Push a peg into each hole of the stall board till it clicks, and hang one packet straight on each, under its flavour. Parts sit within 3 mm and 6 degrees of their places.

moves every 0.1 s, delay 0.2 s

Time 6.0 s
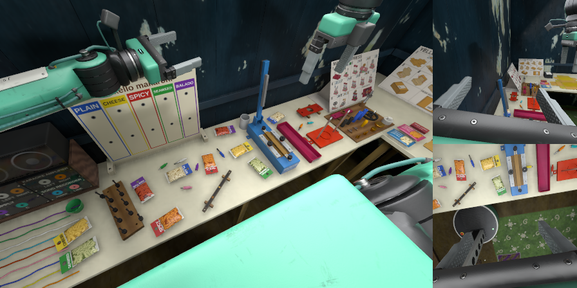C551 R563557358500600500590500544110e640517300 L475549377576499565564514425110e369548278

L450581500467471492500e487536480
L453586488466473494500e489532480
L458586475465475497500e489527479
L463586463465478499500e490522480
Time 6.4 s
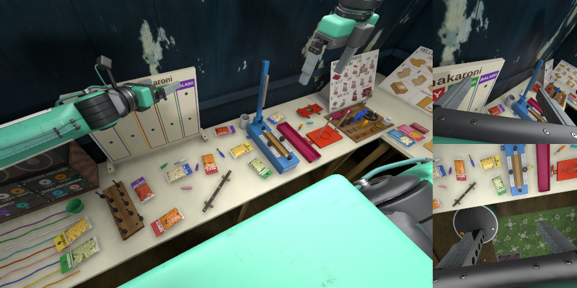C551 R563558358500600500590500544110e641517300 L453581380545525586589475461110e363564271

L468582452465481501500e491520480
L473576444466484502500e492520479
L478567439467487503500e493519480
L482558436469489504500e494517481
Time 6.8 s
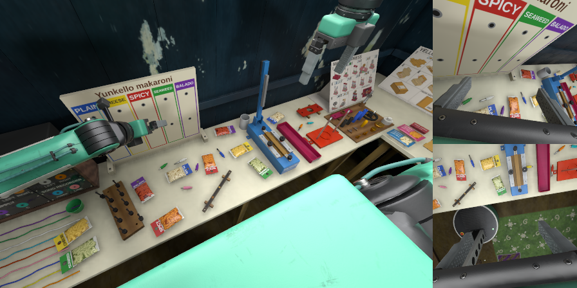C551 R563557358500600500590500544110e641517300 L437616364520565573593464506110e359574264

L485549436471491504500e495515482
L488540438473494504500e495513482
L491532441475496504500e496511485
L493524447478497504500e497509487
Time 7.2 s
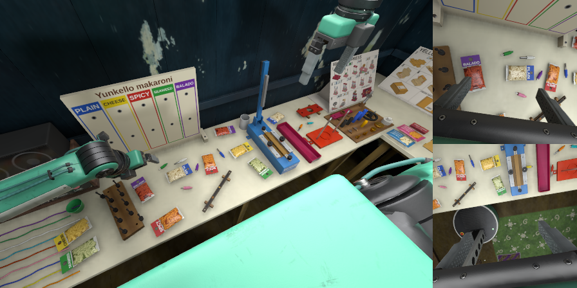C551 R563558358500600500590500544110e641517300 L430637341509589545592475531110e357582256

L494517454481498504500e497508488
L496512462484498503500e498507490
L497509470488499502500e498505491
L498506478491500502500e498503492
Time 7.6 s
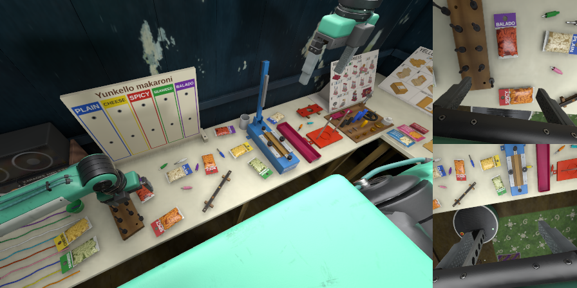C551 R563558358500600500590500544110e641517301 L426649316502599511591493542110e356586251

L500503486494500501500
L501501494
hold
hold
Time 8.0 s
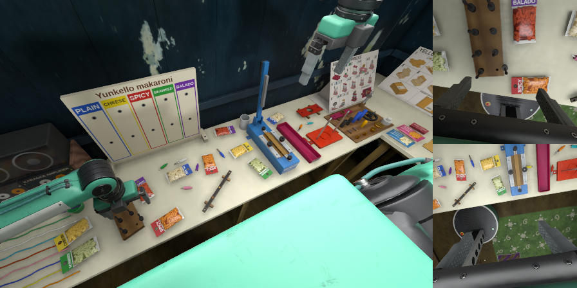C551 R563558358500600500590500544110e641517301 L425651308501600500590500543110e356588249

hold
hold
L502500500
L504500500
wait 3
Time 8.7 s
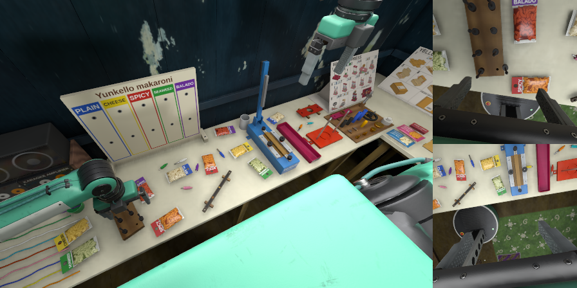C551 R563558358500600500590500544110e641517301 L425651308500600500590500543110e356588249

L500503499
L499507499500500501460
L498514498500500501460
L499520499500500500460
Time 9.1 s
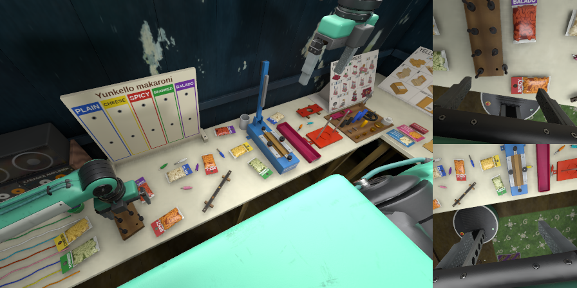C551 R563558358500600500590500544110e641517301 L425652308500600500590500543110e356588249

L500523499500500500460
L503522500500500500460
L504516500501500501460
L504511500
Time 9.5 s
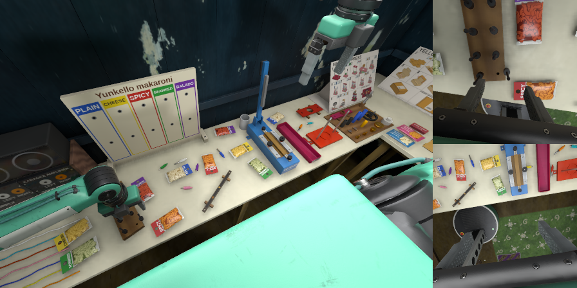C551 R563558358500600500590500544110e641517301 L424660307500600500590500543055e356591247

L503505500
hold
hold
L502505500499500499500
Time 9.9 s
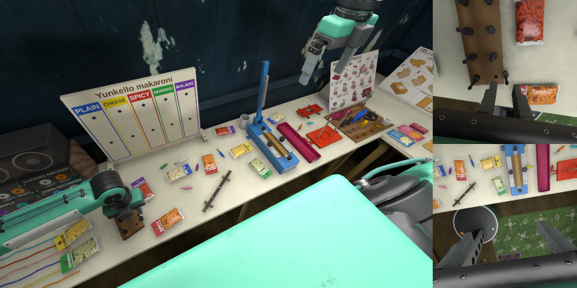C551 R563558358500600500590500544110e641517301 L425664308499600500590501543026e358594248

L502510501499500499487
L502518501499500499500
L502524500499500500500
L502525500499500500500
L501521500
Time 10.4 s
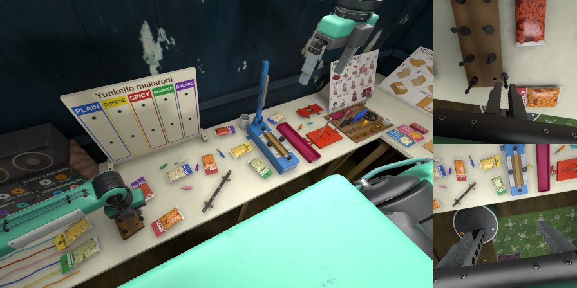C551 R563558358500600500590500544110e641517301 L425666308500600499590500543013e358596248

L501514499
L501508499
hold
L502501499
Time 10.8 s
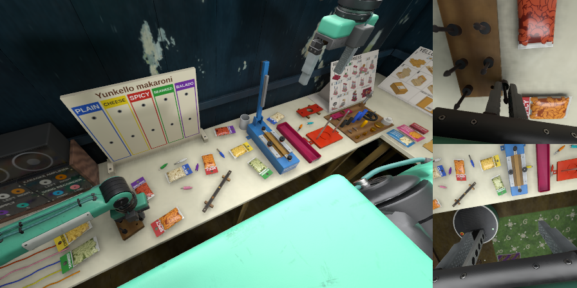C551 R563558358500600500590500544110e641517301 L425676308501600498590500543013e360599248

L502501499500500500487
hold
hold
hold
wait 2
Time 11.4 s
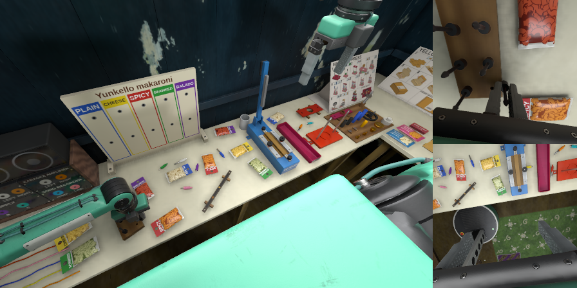C551 R563558358500600500590500544110e641517301 L425677308501600498590500543013e360600248

hold
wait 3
L502496500
L502490500
L502481501
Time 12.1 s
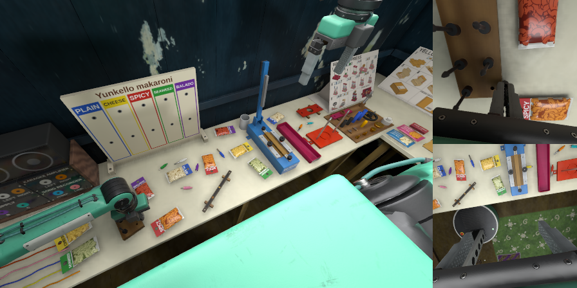C551 R563558358500600500590500544110e641517301 L425677308501600498590500543004e360600248

L502474502501500501500
L506470508504500502500
L510472515507500504500
L515477524511500506500
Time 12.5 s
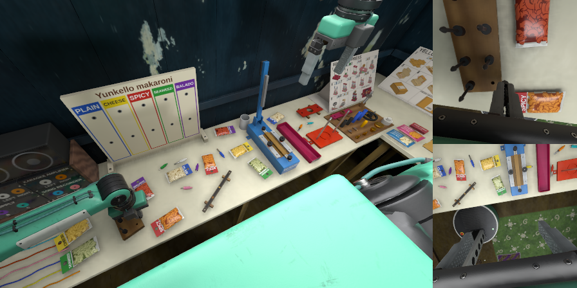C551 R563558358500600500590500544110e641517301 L425670309501600499590500543004e359597248

L519484531514500507500
L521489535517500508500
L522491536518500508500
L522492536518500508500
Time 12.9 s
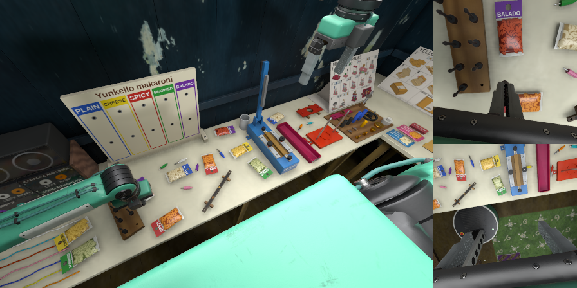C551 R563558358500600500590500544110e641517301 L430660318493599514590500543004e362595256

L522494536518500509500
L522495536518500509500
L522495536518500508500
L522495535518500508500
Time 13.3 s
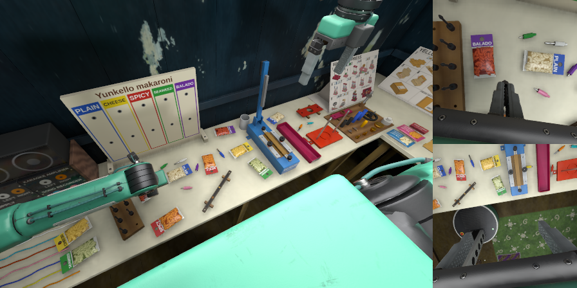C551 R563558358500600500590500544110e640517301 L439656334482591538590500543004e371598267

L522496535518500509500
L522496535518500509500
L523496535518501508500
L522496535518501508500
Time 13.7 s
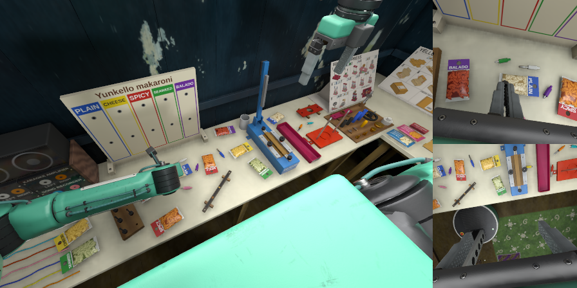C551 R563558358500600500590500544110e640517300 L446654347473577557590500543004e383601277

L522496535518500508500
L522495536518500509500
L522494536518500509500e532501518
L521493537518500508500
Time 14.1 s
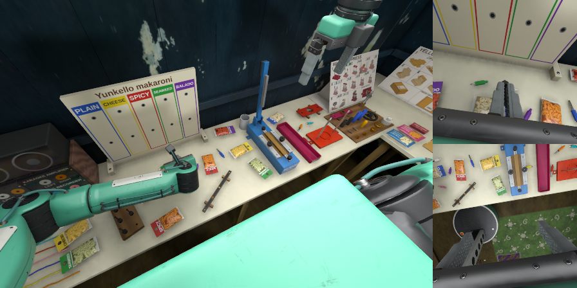C551 R563558358500600500590500544110e640517300 L455652362465556575590500543004e396603285

L521492538517500508500
L521491539517500508500
L521490538517501508500
L517490535514501507500
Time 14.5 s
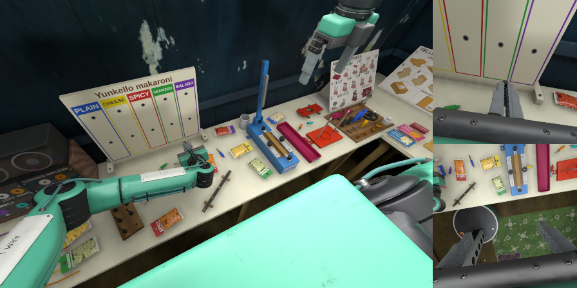C551 R563557358500600500590500544110e640516300 L465649380458527587590500543004e412604292

L512491530511500506500
L507494521507500504500
L503498512504500502500
L501500505
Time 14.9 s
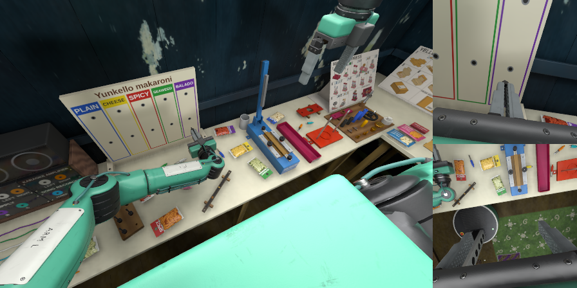C551 R563558358500600500590500544110e640516300 L471645395457504590590500543004e428604297

hold
hold
hold
hold
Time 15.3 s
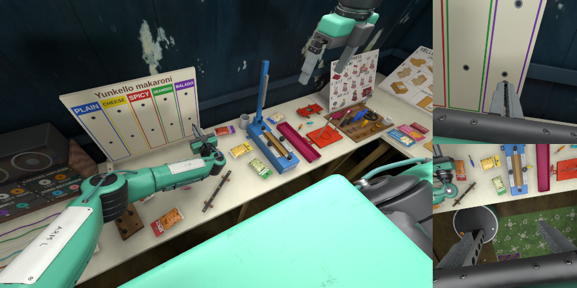C551 R563557358500600500590500544110e640516300 L472644399457500590590500543004e431604297

hold
L500501499
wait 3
L500500502
L498500506
L496500511
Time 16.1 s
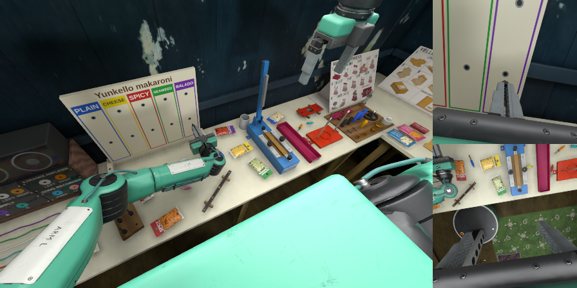C551 R563557358500600500590500544110e640516300 L472644398457500590590500543004e431604297

L495500513
L495500513
L496500511
L497500509
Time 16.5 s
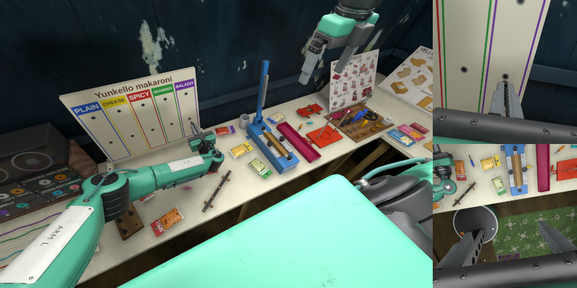C551 R563557358500600500590500544110e640516300 L470644403457500590590500543004e432603298

L497500508
L497500508
L497500508
L497500508
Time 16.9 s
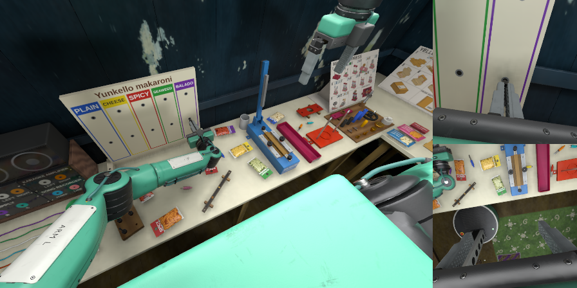C551 R563557358500600500590500544110e640516300 L468644407457500590590500543004e434603298

L497500508
L497500508
L497500506
L497500506
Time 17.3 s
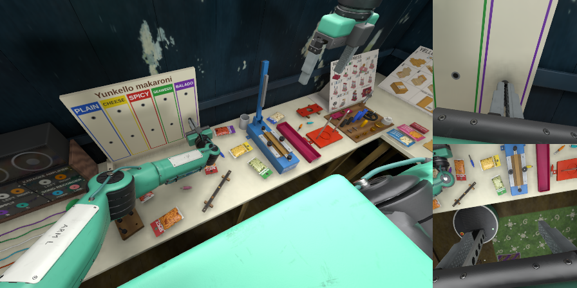C551 R563557358500600500590500544110e640516301 L466644411457500590590500543004e436602299

hold
hold
L499500503
L500500500501501500522e499497502
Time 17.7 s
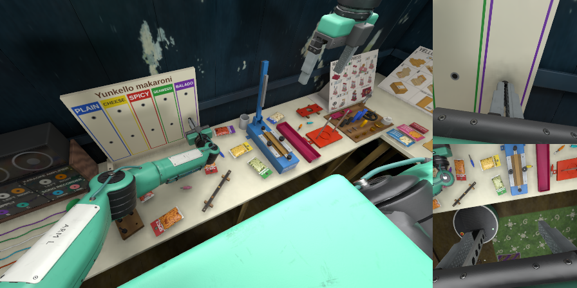C551 R563557358500600500590500544110e640516301 L466644411457501590590500543004e436602299

Le499498501
L501500499
hold
L502499497500500501500
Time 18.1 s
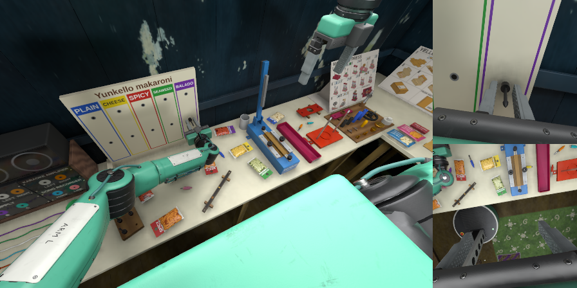C551 R563558358500600500590500544110e640516300 L466644411457500590590499543026e436601299

L503499495
L506500490
L510501480
L513501471500500499500
